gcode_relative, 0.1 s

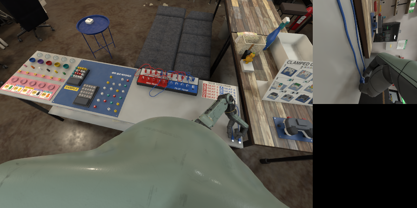R 399 -437 16, -75 -1 -67, -4 -100 5, 11, tips 18 35 149, 20 78 150, 8 52 90, -13 48 80. Base. Camera 93 14 847, 45 11 -88, 23 -97 0

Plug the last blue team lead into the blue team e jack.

G91 G1 X0.0 Y0.0 Z0.0 A0.0 B0.0 C0.0 S4.6
M100 (thumb) 0.1 2.0 0.0
M100 (index) 0.5 -2.1 0.0
